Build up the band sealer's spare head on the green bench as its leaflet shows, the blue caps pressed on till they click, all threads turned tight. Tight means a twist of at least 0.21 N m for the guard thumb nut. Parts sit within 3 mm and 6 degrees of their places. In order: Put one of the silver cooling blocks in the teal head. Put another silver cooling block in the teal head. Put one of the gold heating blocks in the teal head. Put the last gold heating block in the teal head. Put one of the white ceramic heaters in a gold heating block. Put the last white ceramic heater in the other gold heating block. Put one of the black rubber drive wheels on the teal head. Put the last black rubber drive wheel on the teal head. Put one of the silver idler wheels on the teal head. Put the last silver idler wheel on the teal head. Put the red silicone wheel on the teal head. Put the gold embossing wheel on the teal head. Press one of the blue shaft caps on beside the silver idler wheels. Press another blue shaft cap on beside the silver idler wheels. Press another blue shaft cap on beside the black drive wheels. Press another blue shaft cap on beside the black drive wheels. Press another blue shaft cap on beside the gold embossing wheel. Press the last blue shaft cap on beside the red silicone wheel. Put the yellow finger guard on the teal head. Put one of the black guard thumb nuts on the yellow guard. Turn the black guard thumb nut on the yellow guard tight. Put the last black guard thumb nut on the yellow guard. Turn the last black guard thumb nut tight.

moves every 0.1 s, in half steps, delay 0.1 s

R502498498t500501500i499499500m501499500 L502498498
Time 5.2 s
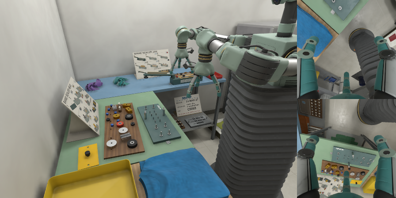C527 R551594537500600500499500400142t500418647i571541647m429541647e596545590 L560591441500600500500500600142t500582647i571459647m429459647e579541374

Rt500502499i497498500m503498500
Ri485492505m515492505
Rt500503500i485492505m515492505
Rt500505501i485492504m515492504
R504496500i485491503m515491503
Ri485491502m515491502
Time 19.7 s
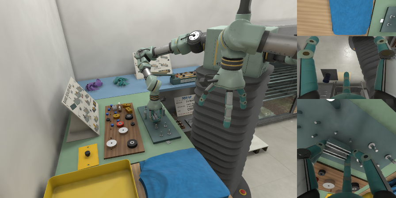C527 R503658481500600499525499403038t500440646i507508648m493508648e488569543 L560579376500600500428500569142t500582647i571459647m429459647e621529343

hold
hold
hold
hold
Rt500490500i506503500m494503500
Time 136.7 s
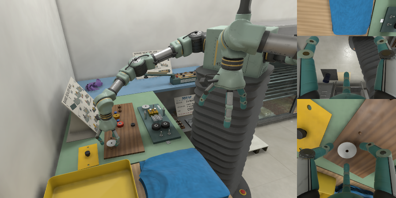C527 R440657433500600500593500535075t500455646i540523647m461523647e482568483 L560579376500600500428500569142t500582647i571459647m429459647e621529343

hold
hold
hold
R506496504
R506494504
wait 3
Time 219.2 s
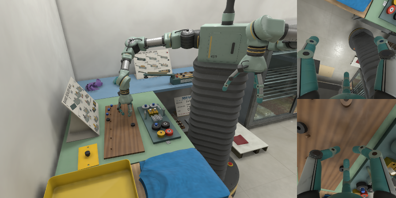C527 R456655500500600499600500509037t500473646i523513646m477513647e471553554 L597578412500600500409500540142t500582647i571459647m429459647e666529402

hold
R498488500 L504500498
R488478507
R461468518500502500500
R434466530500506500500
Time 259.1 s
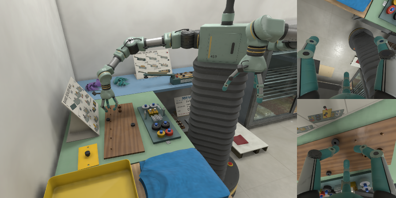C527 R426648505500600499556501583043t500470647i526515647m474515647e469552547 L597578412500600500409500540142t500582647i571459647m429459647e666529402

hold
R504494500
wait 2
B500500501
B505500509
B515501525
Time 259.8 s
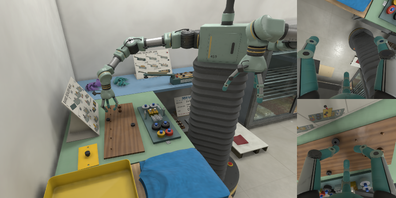C527 R426647504500600499556501583043t500470647i526515647m474515647e469551547 L597578412500600500408500540142t500582647i571459647m429459647e666529402

B525503542
B533504556
B538505564
B540505567
B538505565
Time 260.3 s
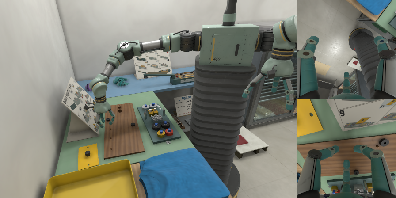C527 R428648454500600500540500592043t500470647i526515647m474515647e464552510 L614579395500600500403500523142t500582647i571459647m429459647e682529399

B533505557
B526504544
B516502528
hold
R498498508
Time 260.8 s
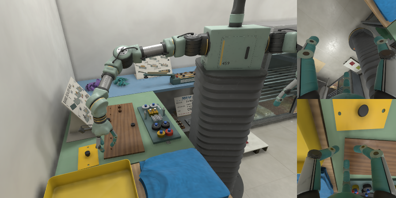C527 R439647412500600500525500597043t500470647i526515647m474515647e465551469 L632579383500600500400500507142t500582647i571459647m429459647e700529399

hold
hold
hold
hold
hold
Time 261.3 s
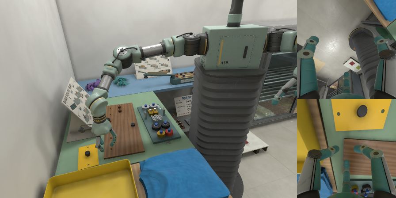C527 R439647413500600499525501597043t500470647i526515647m474515647e465551468 L631578384500600500400500507142t500582647i571459647m429459647e700529399

hold
hold
hold
hold
hold
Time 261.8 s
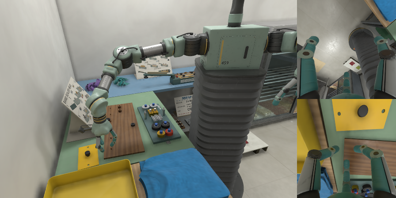C527 R439647413500600499525501597043t500470647i526515647m474515647e465551468 L631578384500600500400500507142t500582647i571459647m429459647e700529399

hold
R496490502
R484484505
R457484510496508504500
R431492514492518508500
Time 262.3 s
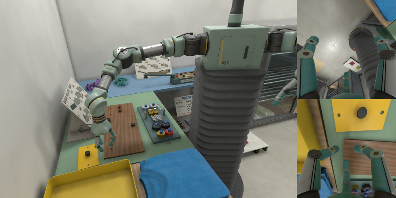C527 R437646413500600500525500597043t500470647i526515647m474515647e465551468 L631579384500600500400500507142t500582647i571459647m429459647e700529399

R405508517487530515500
R393524516483540519500
R401536516481546523500
R419540513483546525500
R447536511487538521500
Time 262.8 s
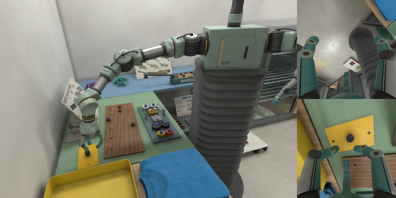C527 R418650415489599492546513588043t500470647i526515647m474515647e466555466 L631578384500600500400500507142t500582647i571459647m429459647e700529399

R470528508491528517500
R490520505
R498514504496508506500
R502508502
R502504502
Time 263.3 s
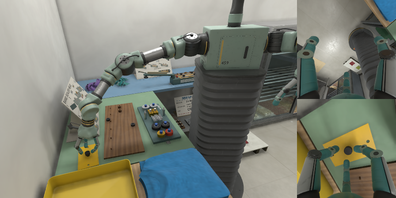C527 R412656416479597489557521579043t500470647i526515647m474515647e467560465 L631578384500600500400500507142t500582647i571459647m429459647e700529399

R502502502
hold
hold
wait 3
R504508504t500505500i495498500m504497500
R504520506
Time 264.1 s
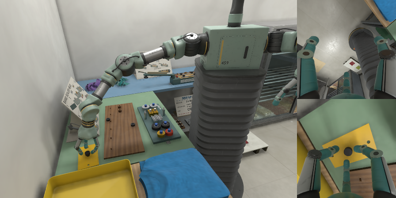C527 R412657416478597489558522579043t500470647i526515647m474515647e467561464 L631578384500600500400500507142t500582647i571459647m429459647e700529399

R504528508t500505500i495497500m504497500
R504526508t500505500i495497500m505498500
R504516504t500505500i496497500m505498500
R504506502t500505500i495497500m505498500
Rt500505500i495497500m505497500
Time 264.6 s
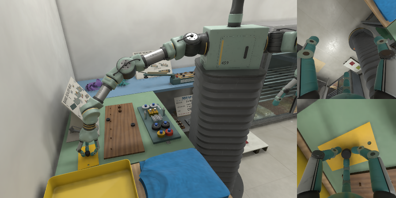C527 R412662417478597489558522579029t500478647i519511647m480512647e469565463 L631578384500600500400500507142t500582647i571459647m429459647e700529399

Rt500505500i499500500m504497500
Rt500500499m502498500
Rt500506497i491495496m508495496
Rt500511494i484491491m513492492
Rt500513494i483490491m514492491
Rt500512495i485491492m514493493
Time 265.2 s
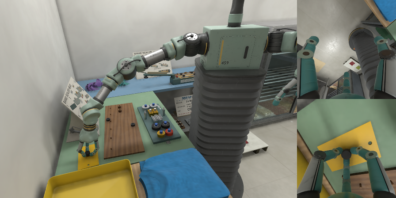C527 R412663417478597489558522579021t500481646i517509647m484509647e469565462 L631578384500600500400500507142t500582647i571459647m429459647e700529399

Rm513493493
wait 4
R504492502
hold
hold
hold
R502482502
R506468502
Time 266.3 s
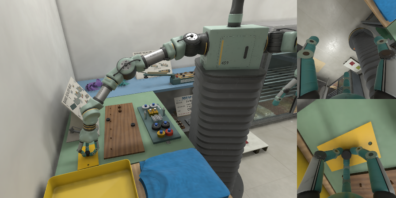C527 R412662417478597489558522579021t500482646i516510646m485509646e469565463 L631578384500600500400500507142t500582647i571459647m429459647e700529399

R522450505
R544436507
R575430516i484490491m515492492
R599430518t500513494i483489490m517491491
R621436521t500515493i481487489m518490490
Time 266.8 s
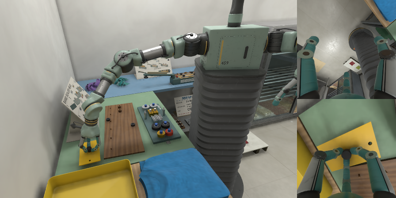C527 R417654417478597489558522579020t500482646i516510646m485509646e465555470 L631579384500600500400500507142t500582647i571459647m429459647e700529399

R635442522i480487488m519490489
R633458520
R621476519 L502498502
R593496515
R561510511
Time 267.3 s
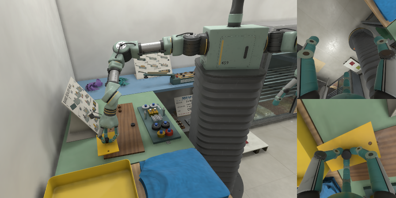C527 R441645421478597489558522579020t500482646i516509646m485509646e462548486 L631578384500600500400500507142t500582647i571459647m429459647e700529399

R532512506
R516508503
hold
hold
hold
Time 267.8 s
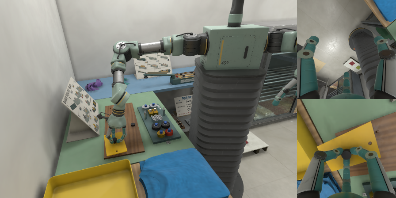C527 R449647422478597489558522579020t500482646i516509646m485509646e462548487 L631578384500600500400500507142t500582647i571459647m429459647e700529399

hold
hold
hold
R500498502
hold
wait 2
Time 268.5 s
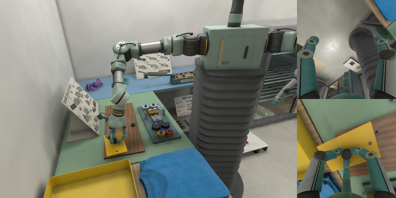C527 R449647422478597489558522579020t500482646i516509646m485509646e462548486 L631578384500600500400500507142t500582647i571459647m429459647e700529399

hold
B496499496
B486496487
B473493474
B460490461
B450487451
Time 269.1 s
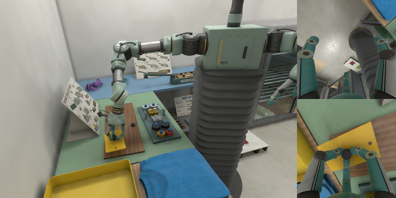C527 R446648432478597491560521577020t500482646i516509646m485509646e461548498 L627579387500600501401500511142t500582647i571459647m429459647e695529401

B443485445
B439485443
R504496496 B440486443
B445487447
B453489454
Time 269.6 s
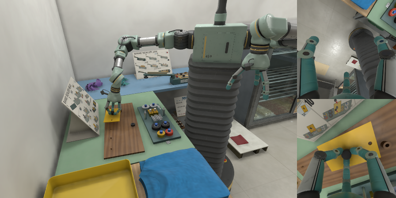C527 R432648499477597494575522563020t500482646i516509646m485509646e461548557 L600578419501600500405501530142t500582647i571459647m429459647e671529416

B463491464
B476494477
B490497490
hold
hold
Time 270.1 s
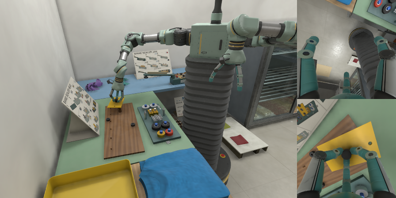C527 R432647535476597496581522554020t500482646i516509646m485509646e466548589 L590578437500600500409500540142t500582647i571459647m429459647e659529427

hold
hold
Rt500516492i480486488m520491489
hold
hold
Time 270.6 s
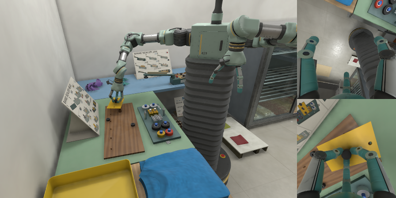C527 R431647534476597497581522554020t500482646i516509646m485509646e466548590 L590579436500600500409500540142t500582647i571459647m429459647e659529426

hold
hold
R510486495
R524476493 L504496504
R549464481500506500500
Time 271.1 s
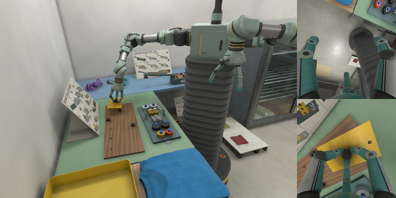C527 R432647534476597497581522554020t500482646i517509647m486510646e466548590 L590579436500600500409500540142t500582647i571459647m429459647e659529427

R572460468500514500500
R591460453500528500500
R603464446500540500500
R609468442500552502500t501515493i479487487m518489489
R613470442500560502500
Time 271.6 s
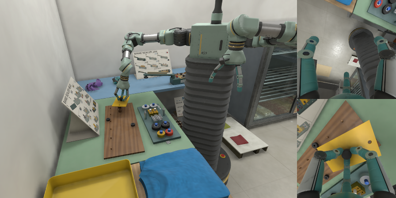C527 R445641528476597500587522544020t500482646i517509647m486510646e465548588 L590578436500600500409500540142t500582647i571459647m429459647e659529427

R613474442500564500500
R613476444500566500500e482510399
R615480443500566500500
R615480441500566500500
R615484441502566500500
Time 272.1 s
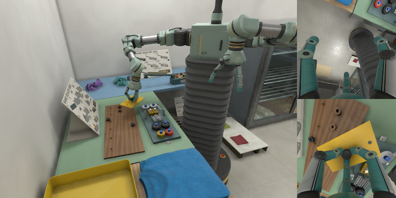C527 R465637517477597509597522509020t500482646i517509647m485509646e462550572 L590578436500600500409500540142t500582647i571459647m429459647e659529427

R613486442502566500500
R615490443500566500500
R613496446500566500500
R607504448500560500500e520536395
R595510453500552500500e523538407
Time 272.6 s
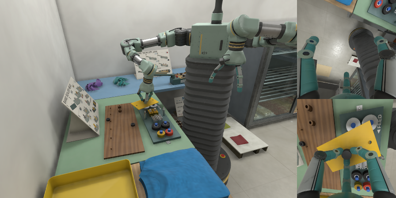C527 R489635504484597519589522461020t500482646i517509647m485509646e463555550 L590578436500600500409500540142t500582647i571459647m429459647e659529427

R572516466500538500500e520532431
R547520477500524500500
R524518491t501515492i478488487
R512514497
R506510502498502498500
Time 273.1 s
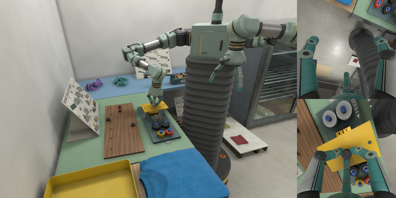C527 R503638498489597523577523440020t500482646i517509647m485509646e466562537 L590578436500600500409500540142t500582647i571459647m429459647e659529427

hold
R502502502
Rt501515493
hold
hold
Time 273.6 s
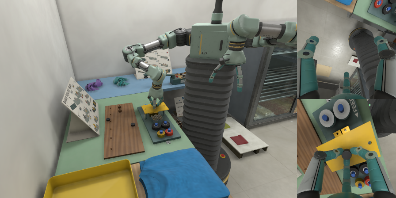C527 R503640498491597522576521439020t500482646i516510647m485509646e466563537 L590578436500600500409500540142t500582647i571459647m429459647e659529427

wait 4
R500496502
hold
hold
R502496502
Rt501515493i478487486
hold
Rt501515493
hold
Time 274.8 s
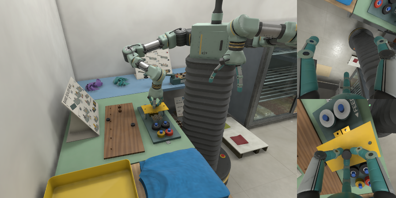C527 R503640498491597522576521439020t500482646i516509647m485509646e466563537 L590578436500600500409500540142t500582647i571459647m429459647e659529427

hold
Rt501515493
hold
R502498502
R500502502498500498500t501515493
R498504502496500496500t501515493m518490490
R498506502t501515493
R500506502t501515493 L502498502
R502508502t501515493i478486486
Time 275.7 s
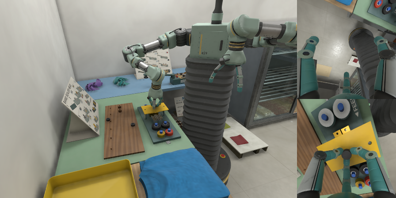C527 R502641498492598521577519439020t500482646i516509646m485509646e466563539 L590578436500600500409500540142t500582647i571459647m429459647e659529427

R502508502t501515493m518490489
R502508502t501515493
R502508502t501515493
R502508502t501515493
R502510502t501515493
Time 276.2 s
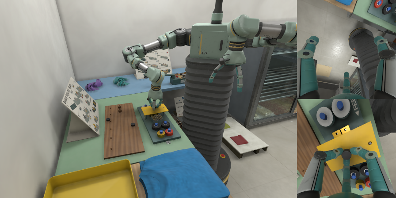C527 R502644498492598520577519439020t500482646i516509646m485509646e466565539 L590578436500600500409500540142t500582647i571459647m429459647e659529427

R502510502t501515493
R502510502t501515493
R502508500t501515493
R502506500t501515493
Rt501515493i479487487
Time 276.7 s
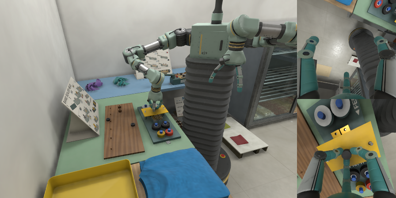C527 R502646498492598520577519439020t500482646i516509646m485509646e467566539 L590578436500600500409500540142t500582647i571459647m429459647e659529427

Rt501515493m518491490
R502496502t501515493
Rt501515493
Rt501515493
Rt501515493
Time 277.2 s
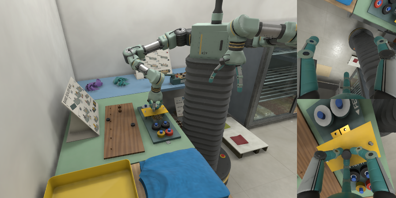C527 R502646498492598520577519439020t500482646i516509646m485509646e467566539 L590578436500600500409500540142t500582647i571459647m429459647e659529427

Rt501515493
Rt501515493
Rt501510496i486491492m512494494
Rt500502499i496498499m503498499
R502492502t500499500i501500500m499500500
R502478502t500498500i502501500m498501500
R494466496500498500500t500497500i503502500m497502500
R469456482498492500500t500495499i504503499m495503499
R438456465496476498500t500489500i510506499m490506500
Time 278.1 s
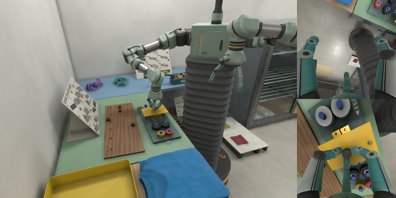C527 R502644498492598520577519439025t500479646i519511647m483510646e466565539 L590578436500600500409500540142t500582647i571459647m429459647e659529427

R399470444492446494500i510506499
R370492427487418491500i507504500
R355524420485396487500i502501500
R360550426485386483500
R384572440485382481500m499500500
